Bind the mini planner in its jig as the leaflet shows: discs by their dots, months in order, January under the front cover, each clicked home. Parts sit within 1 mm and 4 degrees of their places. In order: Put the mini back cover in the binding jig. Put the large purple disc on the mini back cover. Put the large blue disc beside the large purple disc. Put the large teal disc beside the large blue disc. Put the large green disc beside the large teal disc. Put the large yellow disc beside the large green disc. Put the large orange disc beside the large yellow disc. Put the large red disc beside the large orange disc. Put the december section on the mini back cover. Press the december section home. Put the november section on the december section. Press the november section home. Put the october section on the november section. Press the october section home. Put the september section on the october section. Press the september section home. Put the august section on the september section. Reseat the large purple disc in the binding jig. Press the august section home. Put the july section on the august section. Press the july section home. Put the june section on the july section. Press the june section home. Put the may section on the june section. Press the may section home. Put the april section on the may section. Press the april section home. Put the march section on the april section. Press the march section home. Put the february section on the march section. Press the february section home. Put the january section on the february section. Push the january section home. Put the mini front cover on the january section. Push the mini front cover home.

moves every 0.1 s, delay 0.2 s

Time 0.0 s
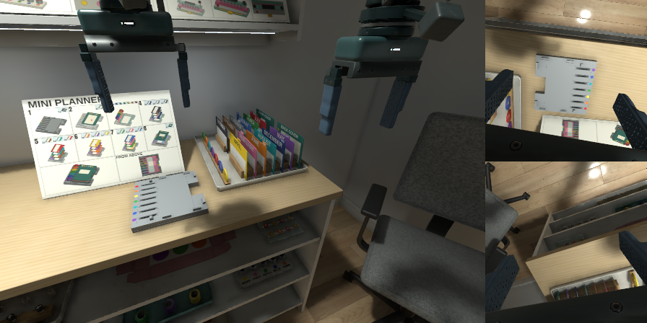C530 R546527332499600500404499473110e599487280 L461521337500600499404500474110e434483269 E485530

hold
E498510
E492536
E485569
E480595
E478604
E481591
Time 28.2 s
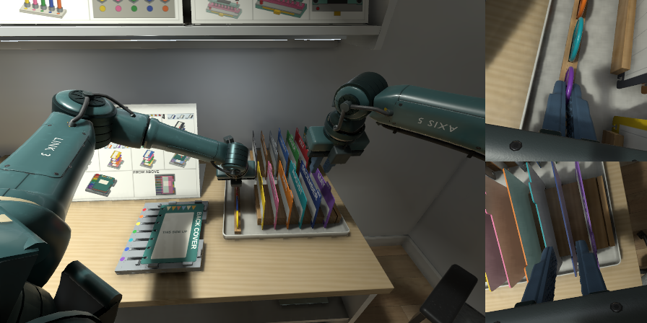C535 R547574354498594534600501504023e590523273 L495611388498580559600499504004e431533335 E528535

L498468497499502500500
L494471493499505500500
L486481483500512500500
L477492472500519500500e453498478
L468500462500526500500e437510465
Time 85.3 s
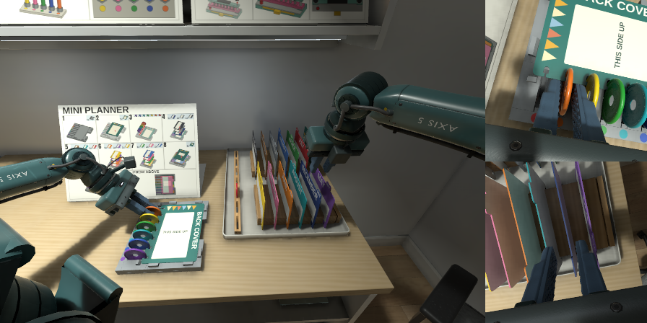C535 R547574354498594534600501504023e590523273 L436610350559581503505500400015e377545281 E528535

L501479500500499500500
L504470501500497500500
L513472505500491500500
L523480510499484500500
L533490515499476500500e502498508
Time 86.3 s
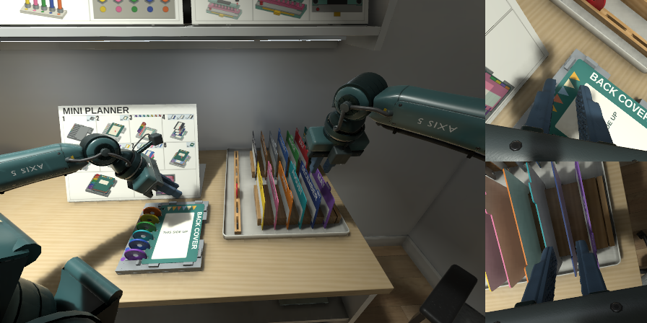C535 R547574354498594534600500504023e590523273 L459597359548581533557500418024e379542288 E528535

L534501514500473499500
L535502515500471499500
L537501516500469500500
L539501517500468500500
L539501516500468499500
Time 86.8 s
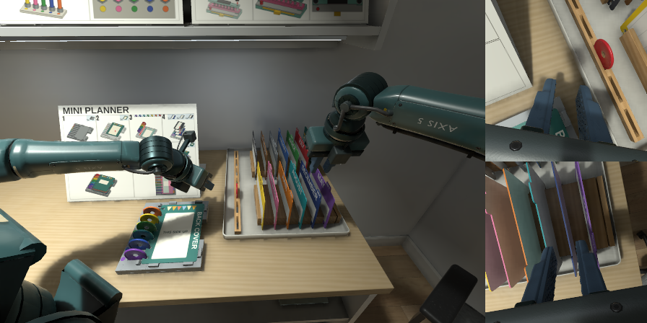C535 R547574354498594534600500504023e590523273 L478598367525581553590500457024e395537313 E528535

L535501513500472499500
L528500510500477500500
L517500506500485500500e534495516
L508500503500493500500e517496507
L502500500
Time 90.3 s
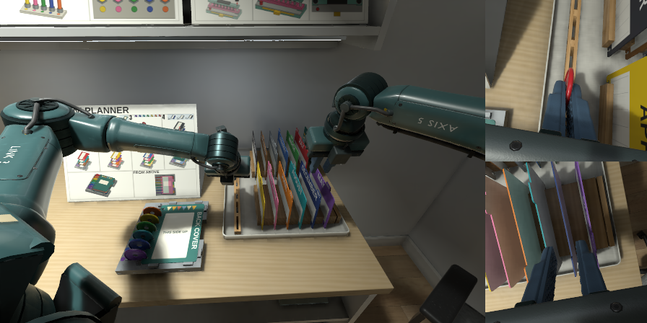C535 R547575354498594534600501504023e590522273 L489596372509581558599500486004e411535326 E528535

L460502488500531501500
L462502489500530501500
L464501490500528500500
L465500490500527500500
L465501490501527501500
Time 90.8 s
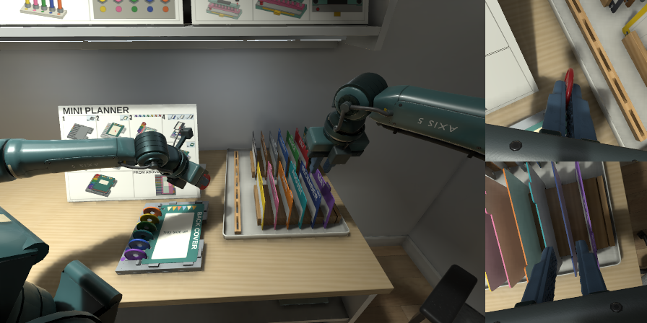C535 R547575354498594534600501504023e590522273 L468597366538581545577499436004e385540300 E528535

L465502489501527501500e488508471
L464502488500528501500e491509477
L462501488500529500500
L463501487500529500500
L465501488500527500500
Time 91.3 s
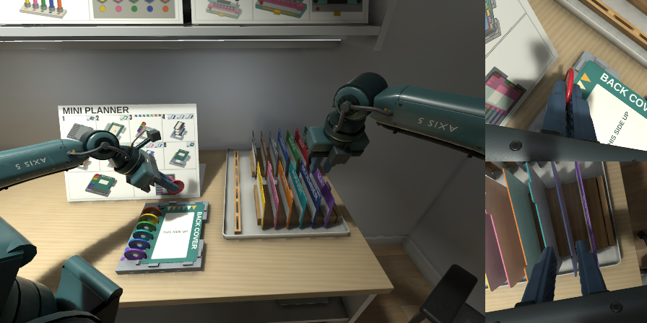C535 R547574354498594534600501504023e590522273 L448597360555581521536500407004e378543285 E528535

L474501491500520500500
L485500494501513500500
L493500497
L498500499500502501500
hold
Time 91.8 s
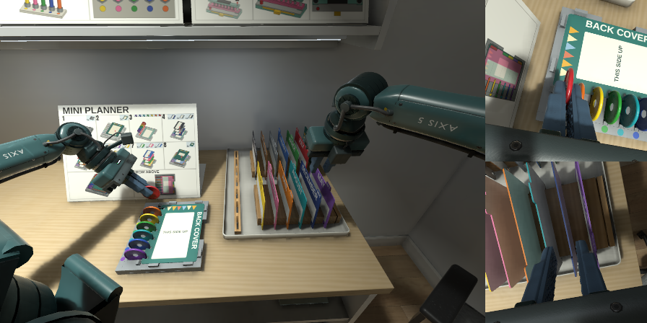C535 R547574354498594534600501504023e590522273 L436597356559580503505500400004e378544283 E528535

hold
L500506501
L501513501
L501520501
L500524501
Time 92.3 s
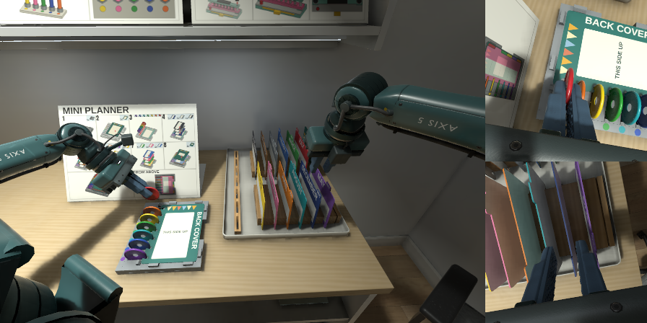C535 R547574354498594534600501504023e590522273 L436601356559581503504500400004e378543284 E528535

L500522500
L501518500
L502515500
L502513500
L502511500
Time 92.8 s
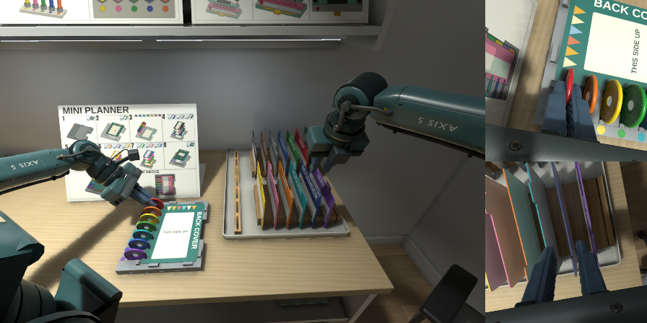C535 R547574354498594534600501504023e590522273 L437610356559581503505500400004e379543287 E528535

L503514500
hold
hold
L502512499
L502509499
L501503500e500502499
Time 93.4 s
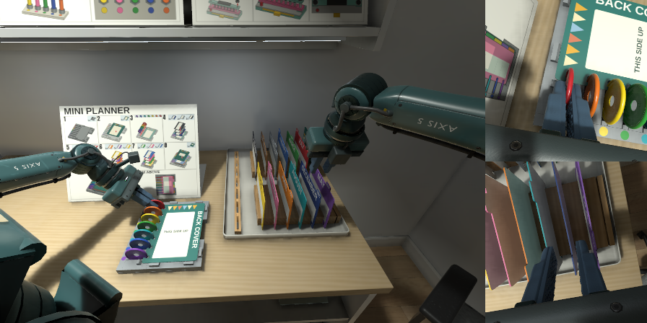C535 R547574354498594534600501504023e590523274 L437611357561579503505501400004e379543288 E528535

L500497500e499504496
L500494500e499502497
L500494500
hold
hold
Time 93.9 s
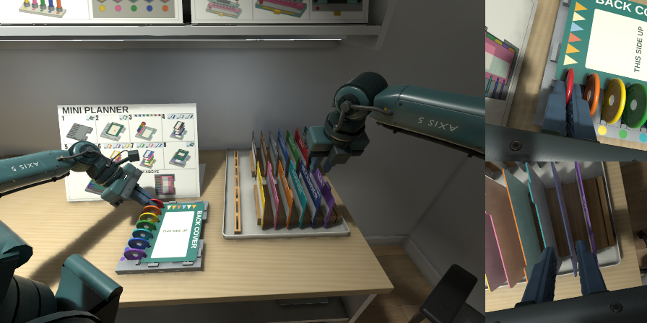C535 R547574354498594534600501504023e590522273 L436609356559581503504500400004e379544286 E528535

hold
hold
L500502500
L500504500
L500504500
L500503500500500500511
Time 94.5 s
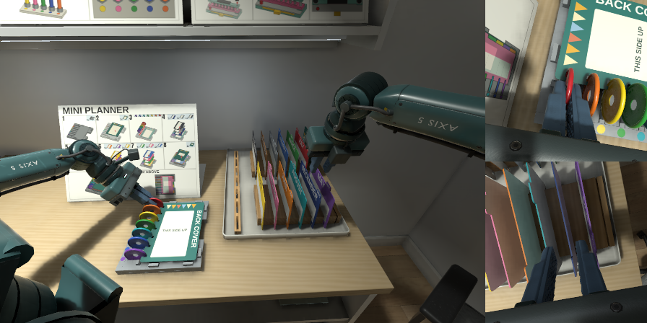C535 R547574354498594534600501504023e590522273 L436609356559581503505500400004e379544287 E528535

hold
hold
hold
hold
L500499500
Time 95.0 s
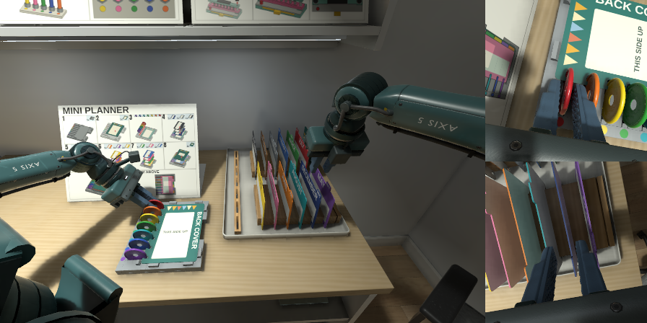C535 R547574354498594534600501504023e590522273 L436610356559581503505500400015e379543287 E528535

L500496500
L500484500
L499473499
L494467495
L488465489
L476468480e493509471
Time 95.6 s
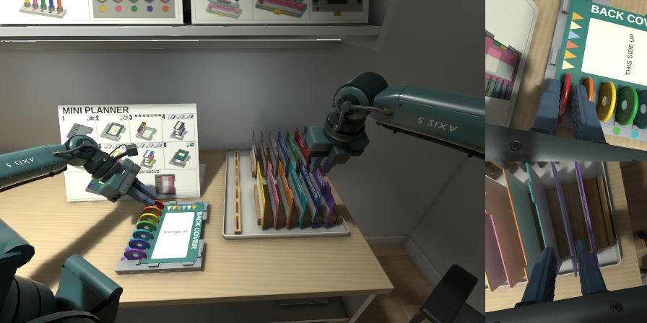C535 R547574354498594534600501504023e590522273 L435600355559581503505500400015e378544283 E528535

L466472471e493512463
L461475467e495511462
L461476468
L469481474
L479487482
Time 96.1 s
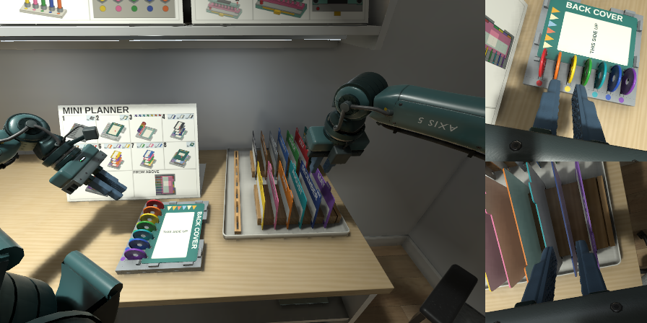C535 R547574354498594534600501504023e590522273 L420586342559581503505501400015e375549264 E528535

L489494491
hold
L500500500
hold
hold
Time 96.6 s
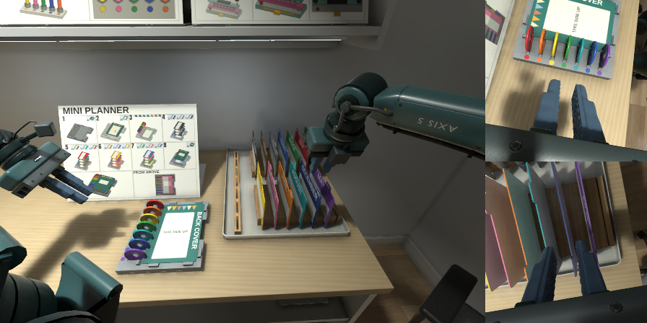C535 R547574354498594534600501504023e590522273 L412581336559581503505500400015e375549260 E528535

R501500500 L501500501
R502500499 L502500502 B500500502
R504500499500501499500 L503500502500501500500 B500500504
R505500498 L504500502 B500501505
R506500498500501500500 L505500503500501500500 B500501506
R507500497500502500500 L507500505500502500500 B500501507
R508501497500502500500 L508500505500502500500 B499500508
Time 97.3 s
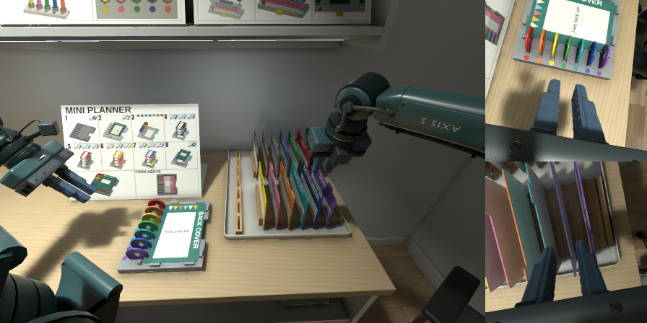C535 R548574353499594534600500503023e591522273 L413581337559581502504500400015e375548261 E528535

R510500496500502500500 L509500505500502500500 B499500510
R511500495500502500500 L509500505500502500500 B500501511
R512500495500502500500 L511500507500502500500 B500501512
R513501495500503500500 L512501508500502500500 B500501513
R514500494500503500500 L513500507500503500500e501500512 B499501515
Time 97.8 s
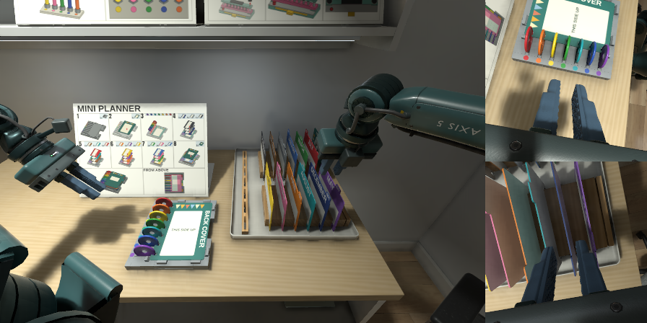C535 R554574351501594534600500499023e595522270 L418581340559581500500500400015e375547266 E528535

R515500493500503500500 L514500508500503500500e502501515 B499501516
R515500492500503500500 L514500509500503500500 B499501516
R516499492500503500500 L516499508500504500500 B500502517
R518500492500504500500 L517500508500504500500 B500502518
R518500491500504500500 L518500509500504500500 B500502520
